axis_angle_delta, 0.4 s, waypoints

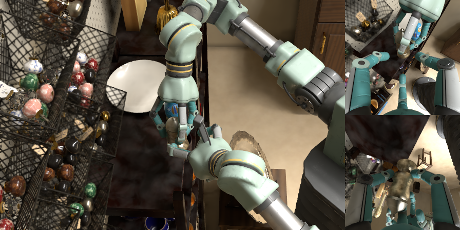R 395 -361 132, 40 32 -86, -57 82 4, 42, tips 0 -29 146, 25 14 146, -25 14 146. L 411 -283 170, -14 -78 -61, -91 -15 39, 65, tips 0 41 146, 35 -21 146, -35 -20 146. Camera 836 264 1176, -35 -51 -79, -76 64 -7

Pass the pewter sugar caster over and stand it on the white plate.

right position: -2.6 -8.4 5.1; rotation: 0.10 -0.53 0.84 1.5; gripper: 2.7; thumb: 0.0 0.6 -0.2; index: -0.6 -0.5 -0.2; middle: 0.7 -0.4 -0.2
left position: 0.6 3.7 3.0; rotation: 0.41 0.09 -0.91 0.1; gripper: 6.6; thumb: 0.0 0.0 0.0; index: 0.0 0.0 0.0; middle: 0.0 0.0 0.0
